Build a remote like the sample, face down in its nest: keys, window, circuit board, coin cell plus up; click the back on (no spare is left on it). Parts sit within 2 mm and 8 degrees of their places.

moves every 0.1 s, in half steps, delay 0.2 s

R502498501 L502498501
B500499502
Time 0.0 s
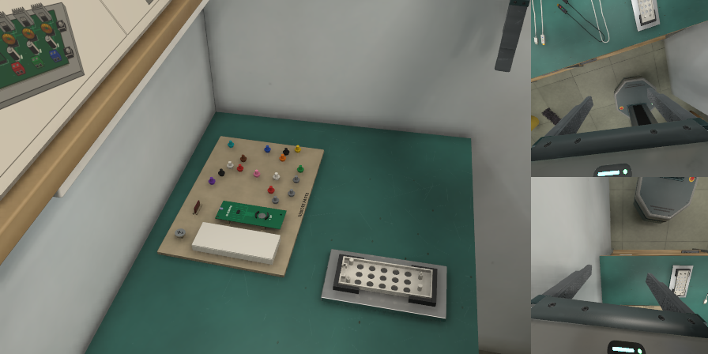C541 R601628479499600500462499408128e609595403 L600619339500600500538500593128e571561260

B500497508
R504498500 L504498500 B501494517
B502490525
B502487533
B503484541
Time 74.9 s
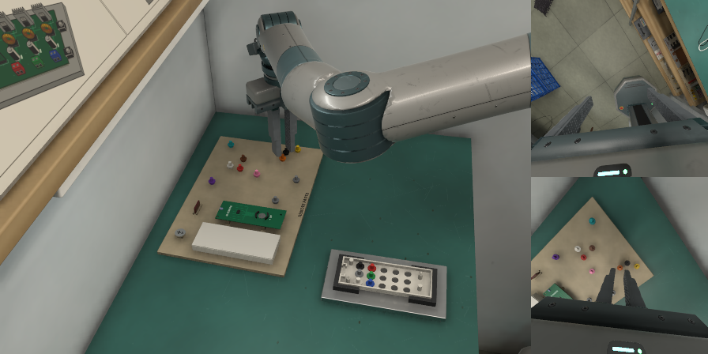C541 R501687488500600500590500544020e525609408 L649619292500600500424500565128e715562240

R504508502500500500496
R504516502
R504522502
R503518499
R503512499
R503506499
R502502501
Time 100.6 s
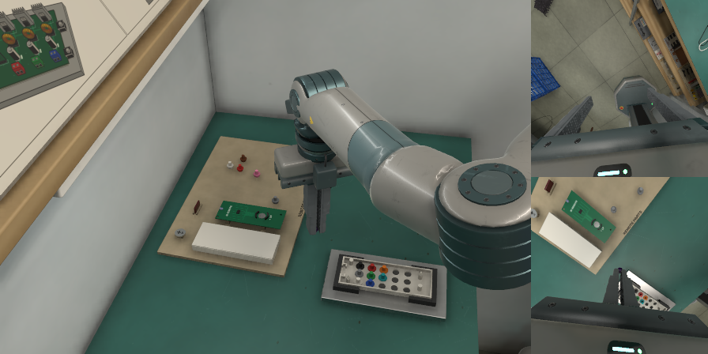C541 R516680422499600500597501526005e553600347 L649619292500600500424500565128e715561240

R597506416499480497500
R577512433501484498500
R553520455501488498500
R529524477498492499500
R512522493498494499500
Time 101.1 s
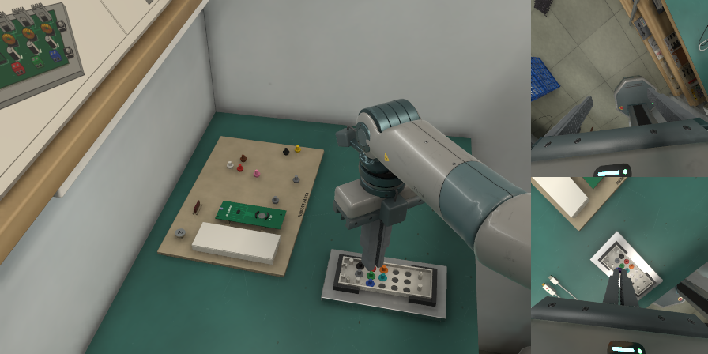C541 R537681403499600500592501540005e576601329 L649619292500600500424500565128e715561240

R504516500
R501512503
hold
hold
hold
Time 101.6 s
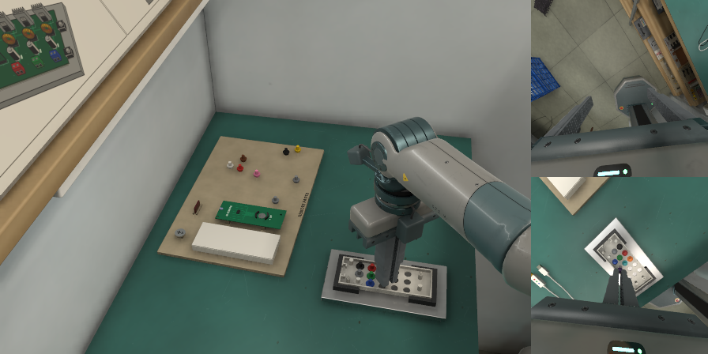C541 R541686400500600500590500544005e581604327 L649619292500600500424500565128e715561240

hold
hold
R499500502
R498502504
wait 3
R501498503
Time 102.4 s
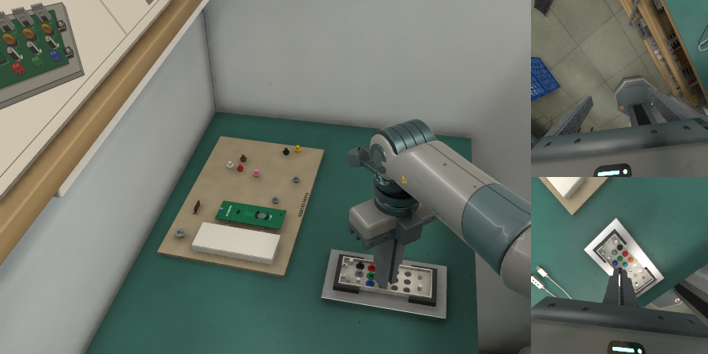C541 R540686400500600500590500544005e581605327 L649619292500600500424500565128e715561240

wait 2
R502504501
R502508501
R502512501
R501512503
R501512503
R501512503
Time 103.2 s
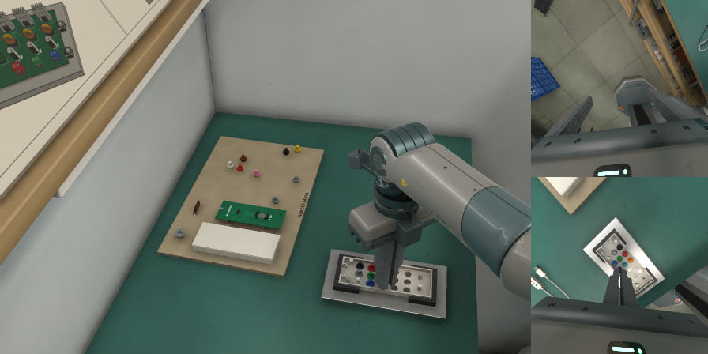C541 R541688400500600500590500544005e581605328 L649619292500600500424500565128e715561240

hold
R501506503
hold
hold
hold
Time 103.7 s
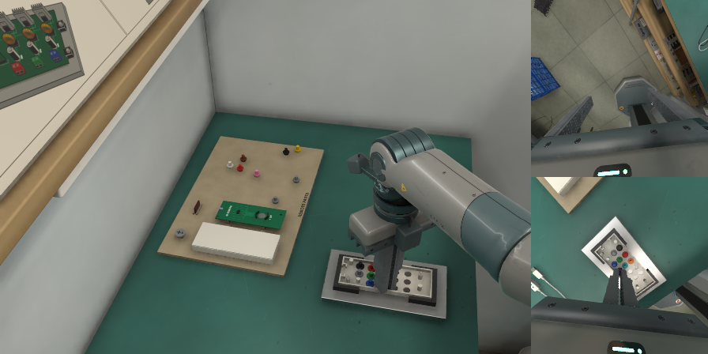C541 R541690400500600500590500544005e581607328 L649619292500600500424500565128e715561240

R499500502500500500510
R499500502500500500505
hold
R502500501
R502498501
R502484501
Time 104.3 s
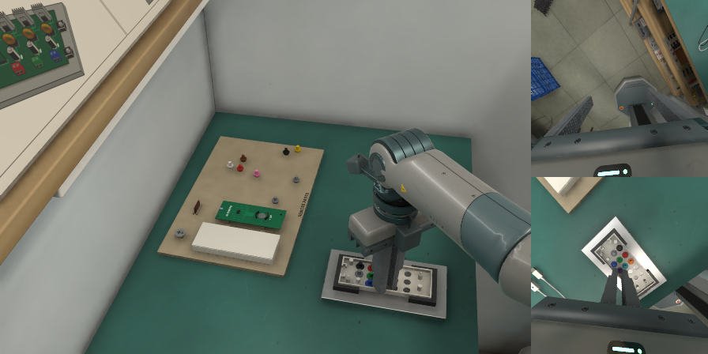C541 R541690400500600500590500544010e581607328 L649619292500600500424500565128e715561240

R498470508
R489462537e461474516
R479464570
R470476601
R462488617
R460496627
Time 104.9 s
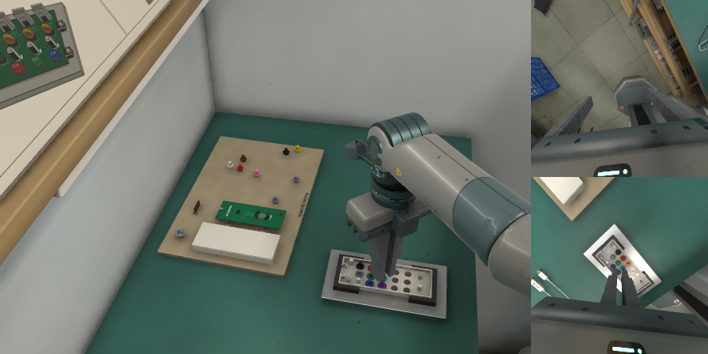C541 R539685405500600500590500544010e576604330 L649619292500600500424500565128e715562240

R460498627500500500510
R461498628
R462498626
R460498625
R460498625
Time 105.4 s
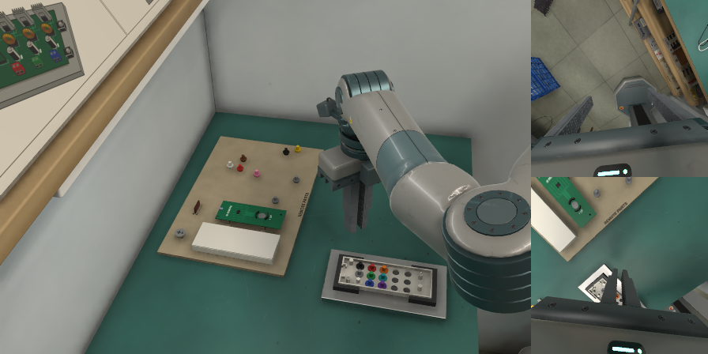C541 R530683434500600500590500544010e548609355 L649619292500600500424500565128e715562240

R460498627
R460498627
R460498625
R462498626
R462498626
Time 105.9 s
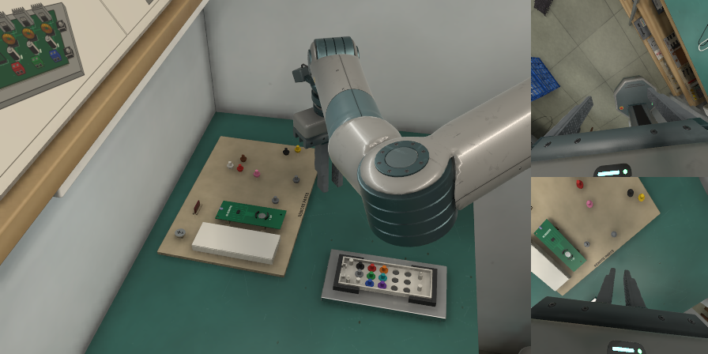C541 R522683458500600500590500544020e535611376 L649619292500600500424500565128e715562240

R461498624
R466500610
R471504595
R480508568
R486510547
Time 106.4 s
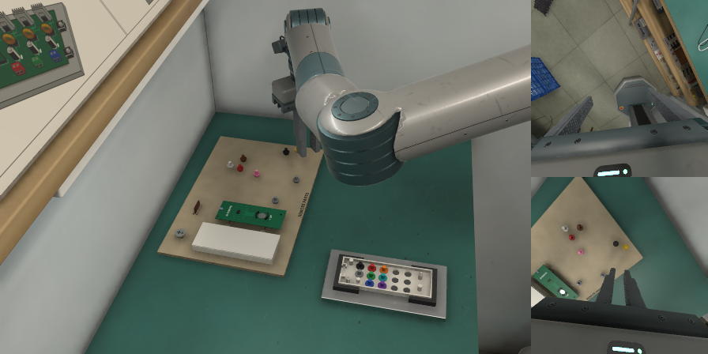C541 R513684485500600499590500544020e527612402 L649619292500600500424500565128e715562240

R494510526
R498510513
R502508505
R501504503500500500500
R502502501
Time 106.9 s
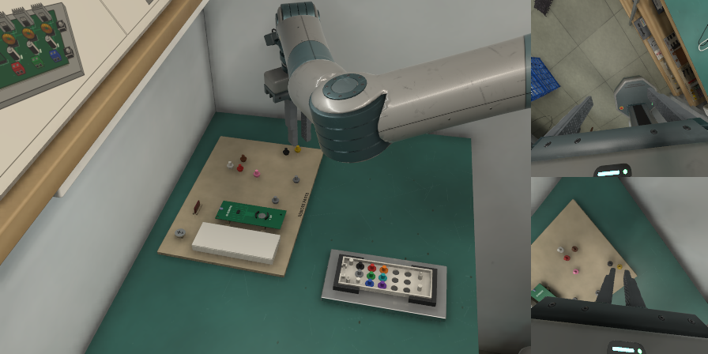C541 R510687495500600500590500544020e526613413 L649619292500600500424500565128e715562240

hold
hold
hold
hold
hold
R503496499
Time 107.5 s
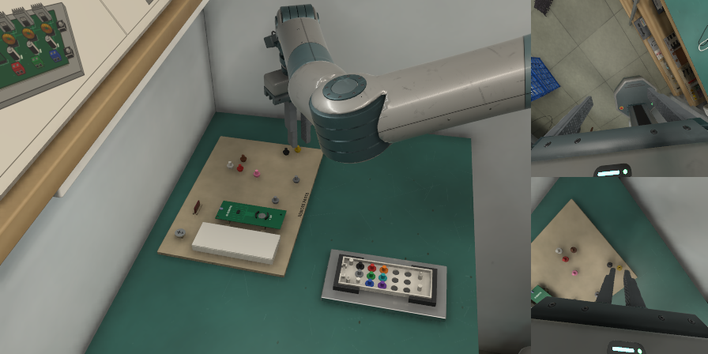C541 R510687495500600500590500544020e526613413 L649619292500600500424500565128e715562240

R504496497
hold
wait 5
R502506501500500500492
R502516501
R502522501
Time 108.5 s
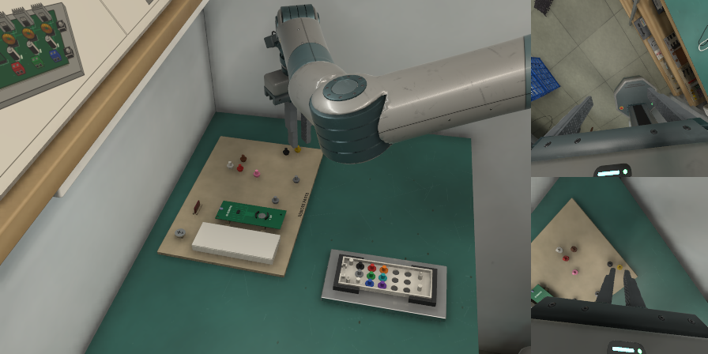C541 R510687495500600500590500544018e526613412 L649619292500600500424500565128e715562240

R502520501
R502512501
R502506501
hold
R504500502
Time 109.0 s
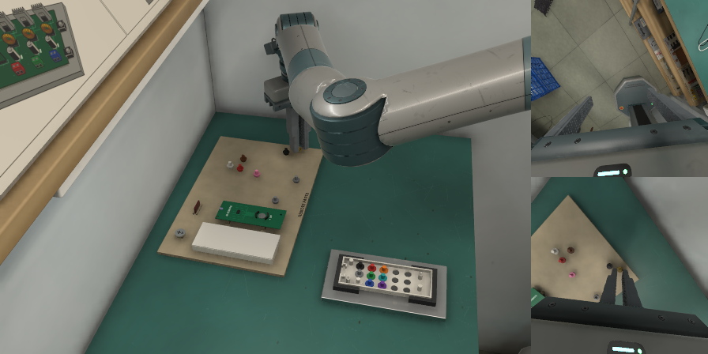C541 R510691495500600500590500544012e526615413 L649619292500600500424500565128e715562240

hold
hold
hold
R503498499502500501488
hold
hold
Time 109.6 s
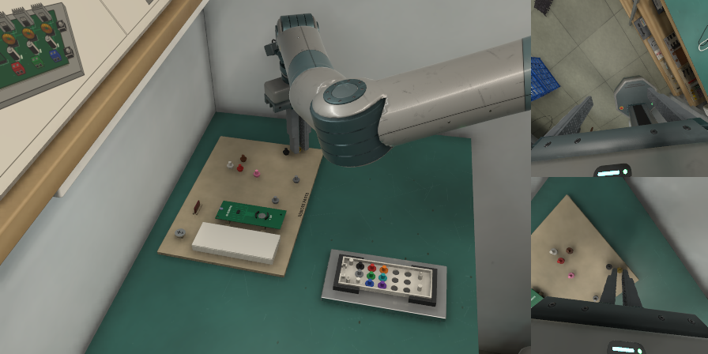C541 R510692495500600500590500544005e526615413 L649619292500600500424500565128e715562240

hold
R502496501
R502482501
R504466497
R511444477
R524434452
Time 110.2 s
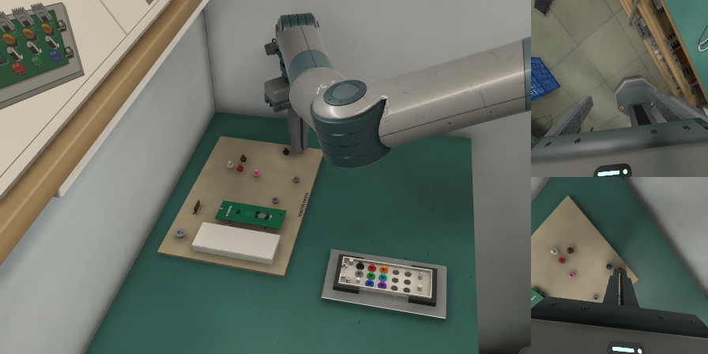C541 R510691495500600501590500544005e526615412 L649619292500600500424500565128e715562240

R535446419
R547468396498500499500e519492393
R553488383
R555496380
R555498380
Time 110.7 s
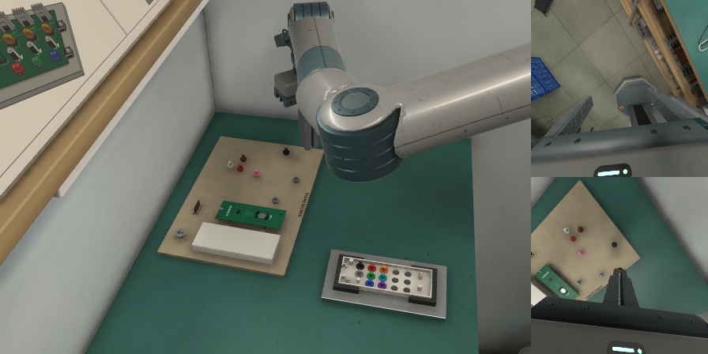C541 R516681481499600501590500544005e527610400 L649619292500600500424500565128e715562240

R557500379
R557500379
R556498378
R556498378
R556498378
